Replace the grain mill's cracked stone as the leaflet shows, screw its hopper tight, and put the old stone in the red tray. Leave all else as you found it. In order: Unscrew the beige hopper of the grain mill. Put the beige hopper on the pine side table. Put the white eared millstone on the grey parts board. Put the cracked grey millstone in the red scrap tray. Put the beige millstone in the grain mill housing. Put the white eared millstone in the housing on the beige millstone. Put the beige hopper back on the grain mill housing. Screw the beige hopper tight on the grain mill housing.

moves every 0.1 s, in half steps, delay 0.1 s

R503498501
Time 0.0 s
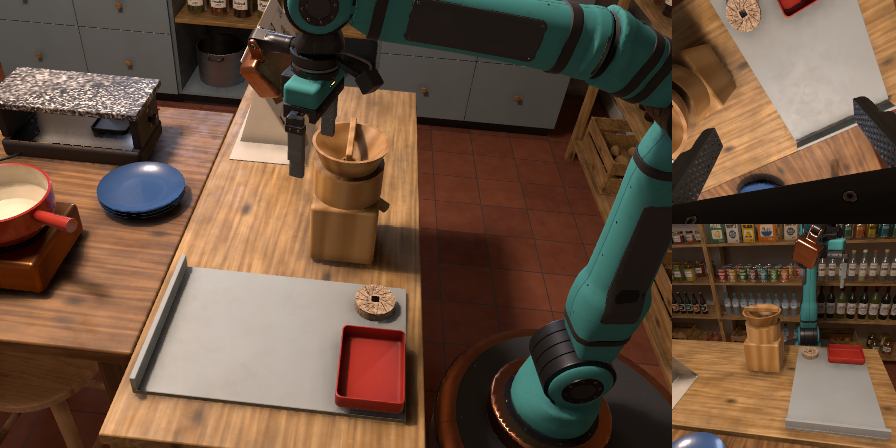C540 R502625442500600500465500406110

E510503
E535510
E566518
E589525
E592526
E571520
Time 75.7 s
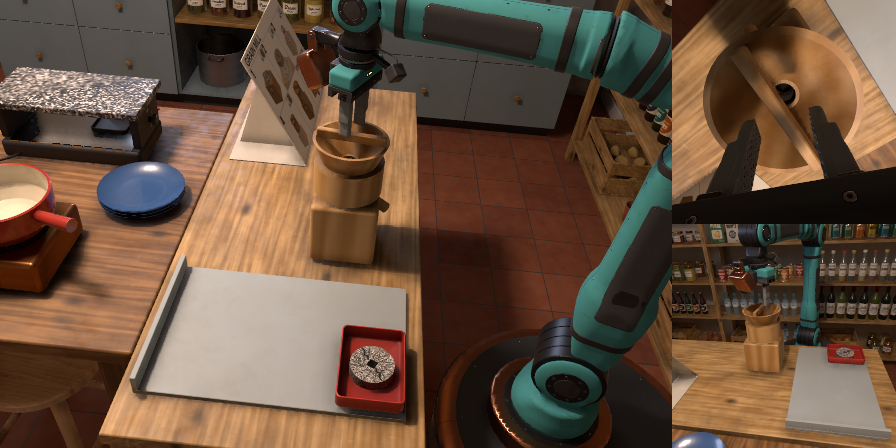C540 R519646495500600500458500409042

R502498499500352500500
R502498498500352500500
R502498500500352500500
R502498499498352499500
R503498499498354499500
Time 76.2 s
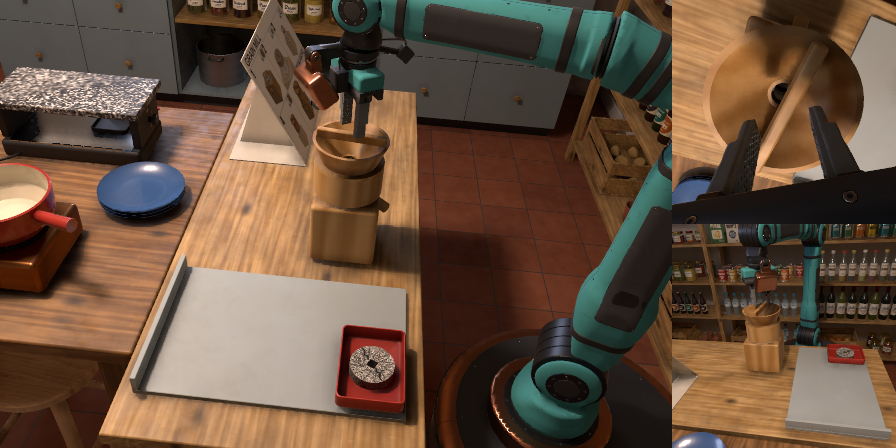C540 R519646495500600500554500416042

R501498498500354500500
R502498499500354500500
R502498499500352500500
R502498499500352500500
R502498500500352500500
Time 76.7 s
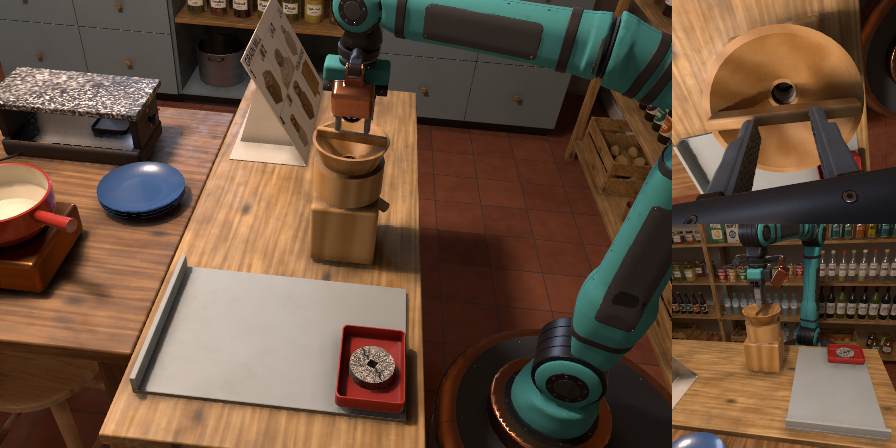C540 R519646495500600500600500500042

R502504500500358500500
R502516501500366500500
R501530498500396500500
R501538498500432500500
R501532499500466500500
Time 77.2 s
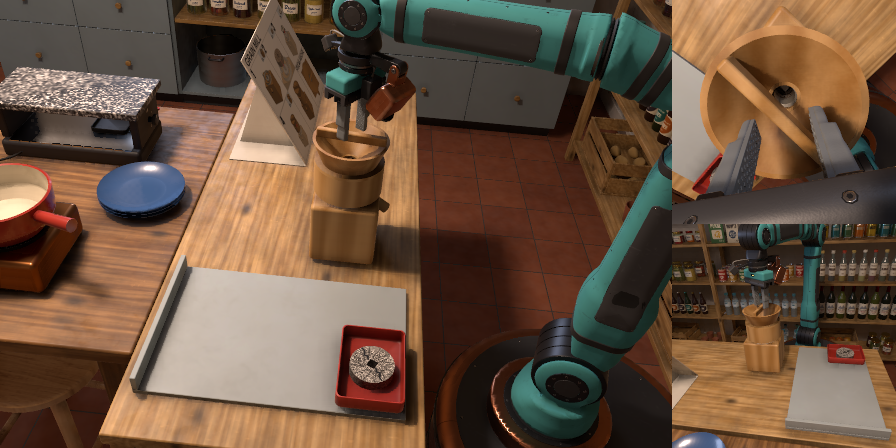C540 R519649495500600500563500578042

hold
hold
hold
hold
R502498499500500500460
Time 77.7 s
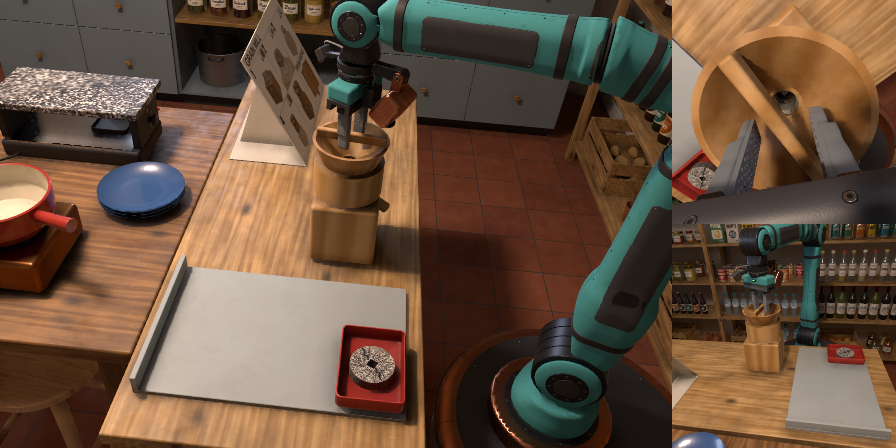C540 R519652495500600500555500584042

R502498499500500500460
R502498499500500500473
hold
R503498498500506500500
R503498498500524500500
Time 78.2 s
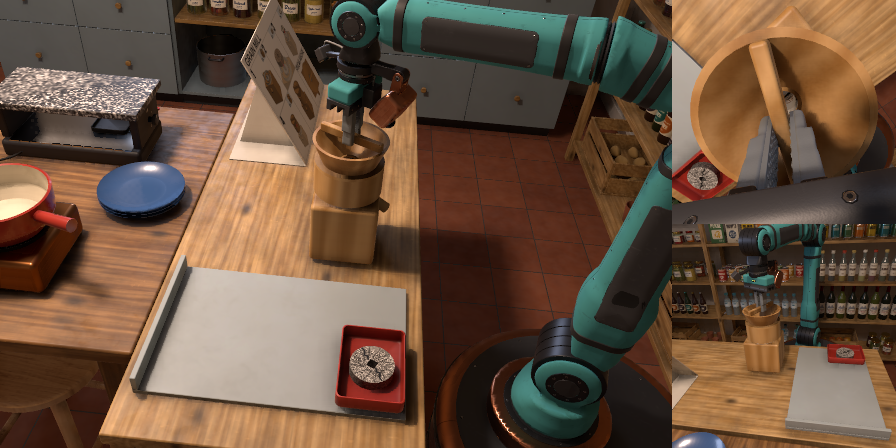C540 R519652495500600500555500584012

R503498498500550500500
R503498498500586500500
R503498497500616500500
R503498497500636500500
R502498497500644500500
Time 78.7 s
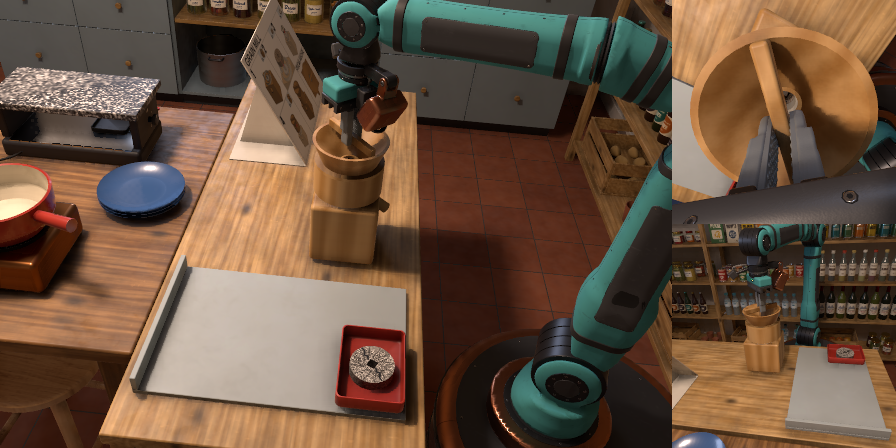C540 R519652495500600500587500550012

R502498496500646500500
R502498499500648500500
R502498498500648500500
R502498498500648500500
R501498497500646500500
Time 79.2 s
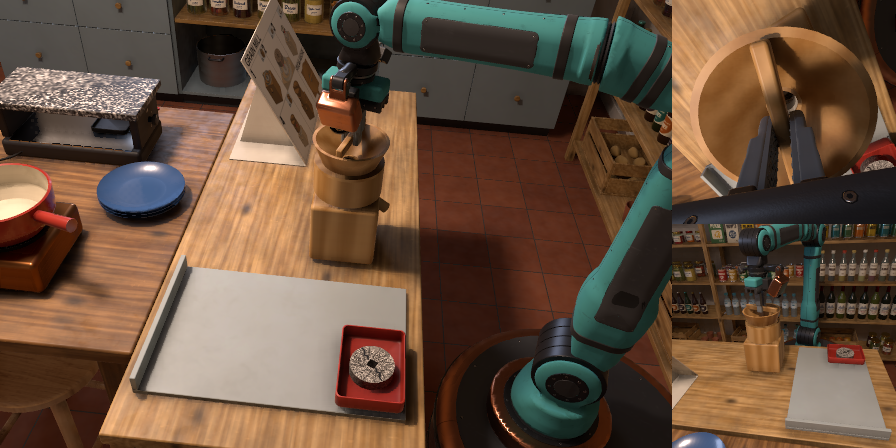C540 R519653495500600500593500463012

R501498497500646500500
R501498499500646500500
R501498498500648500500
R501498498500648500500
R500498498500646500500
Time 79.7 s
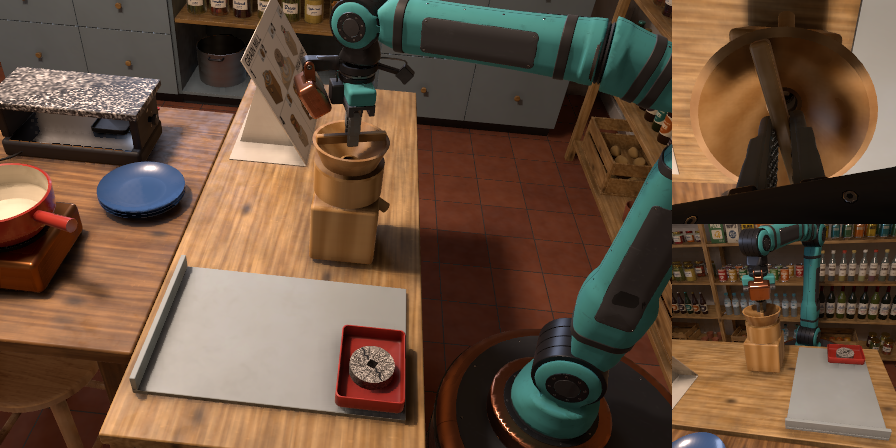C540 R519653495500600500519500402012

R502500498500646500500
R502500498500646500500
R501500497500646500500
R502500499500646500500
R501500499500646500500
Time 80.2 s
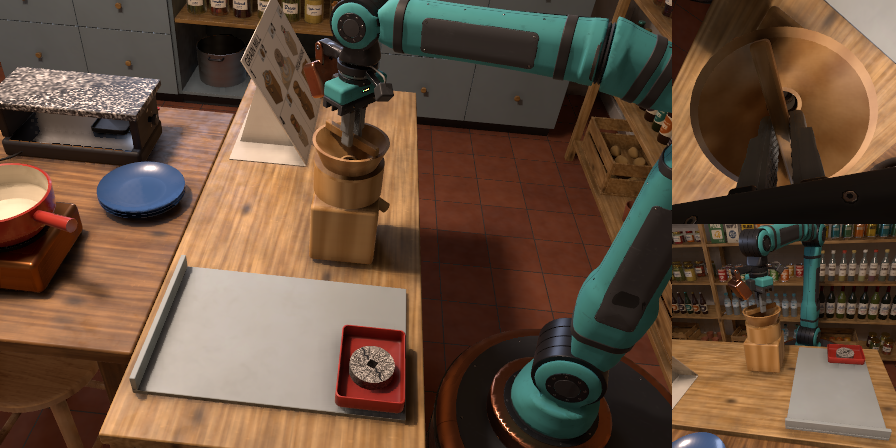C540 R519653495500600500421500439012

R501500498500646500500
R501500498500646500500
R502500498500648500500
R502500498500648500500
R501500498500648500500
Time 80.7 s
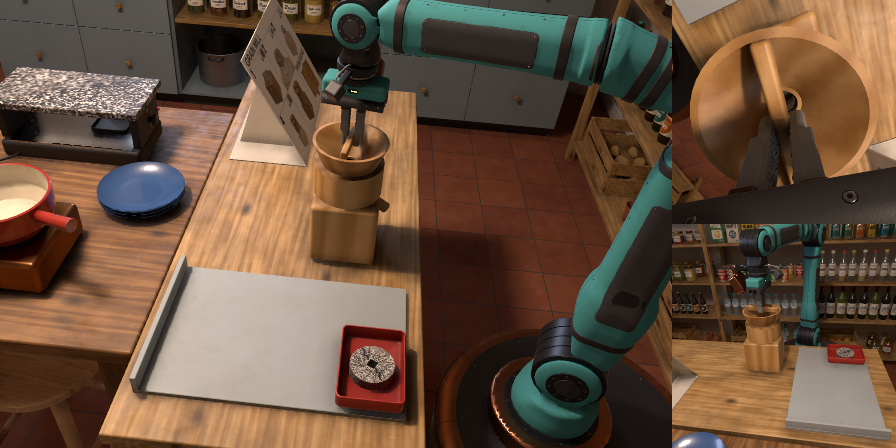C540 R519653495500600500403500524012

R502500499500646500500
R502500499500644500500
R501500498500642500500
R501500498500634500500
R503500499500610500500
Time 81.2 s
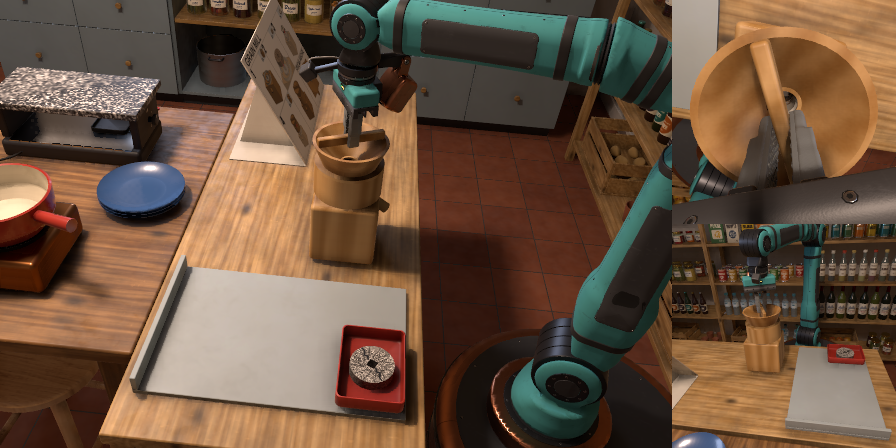C540 R519653495500600500477500597012

R502500498500580500500
R502498498500546500500
hold
hold
hold
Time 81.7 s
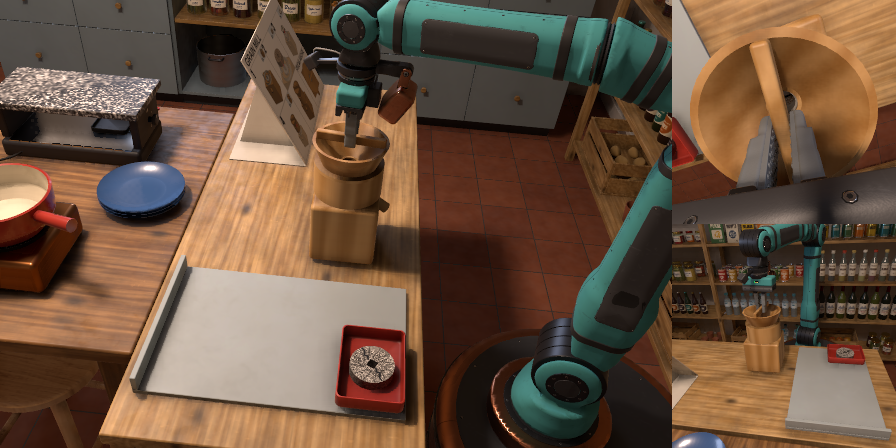C540 R519653495500600500521500598012

hold
R502498498500500500522
hold
hold
hold
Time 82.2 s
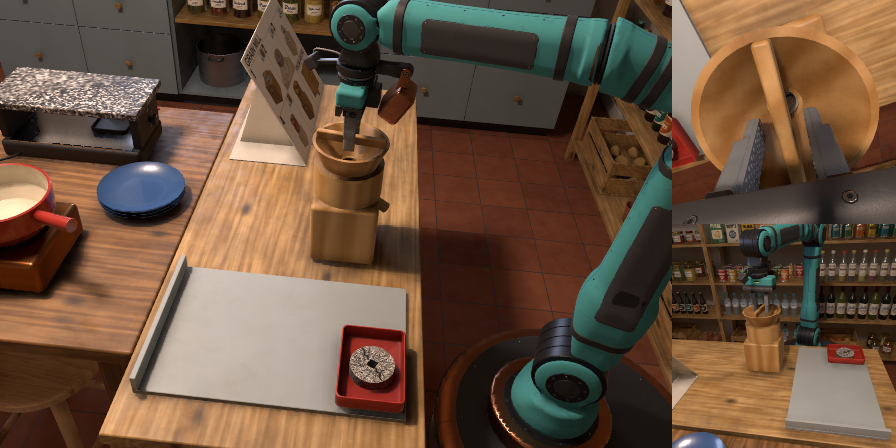C540 R519653495500600500522500598034

R502494500500496500500
R502480500500488500500
R502464500500468500500
R502460500500432500500
R502464500500394500500
R502478500500366500500
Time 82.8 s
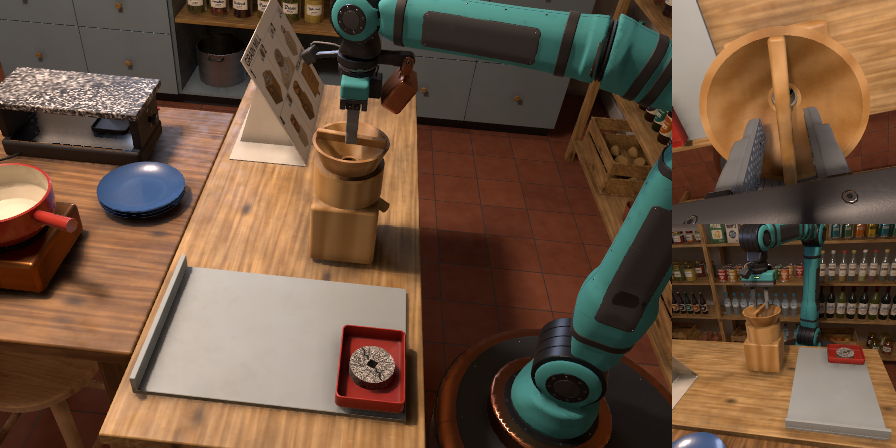C540 R519649495500600500508500600034

R502486498500354500500
R502494499500348500500
R503498499500348500500
R501498498500346500500
R502498499500348500500
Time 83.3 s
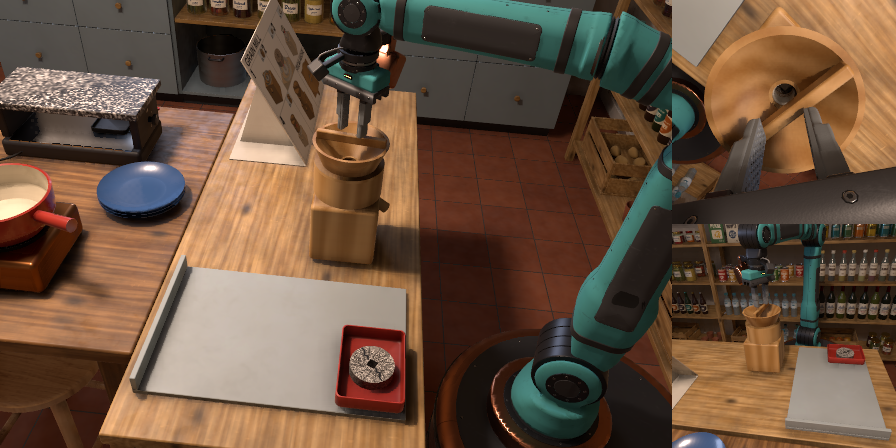C540 R519647495500600500417500555034

R502498499500346500500
R502498499501348502500
R502498500500346502500
R502498500500348502500
R503504499500350500500
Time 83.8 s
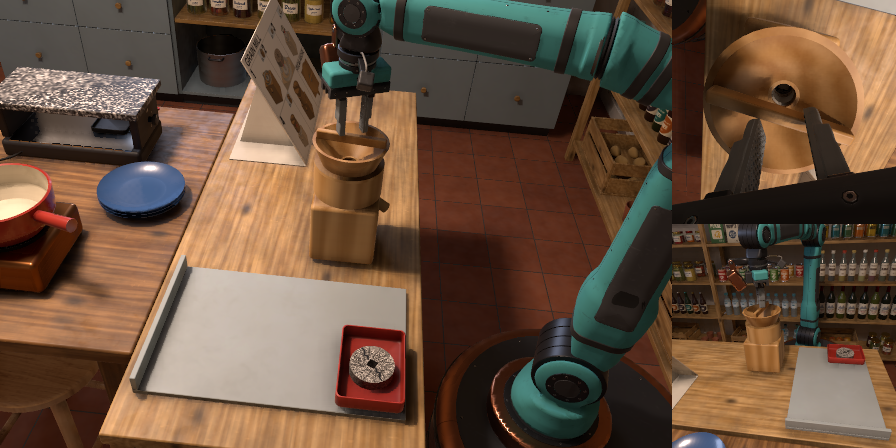C540 R519647495500600500410500456034

R503516499500358500500
R501528499500380500500
R502536499500416500500
R502532499500450500500
hold
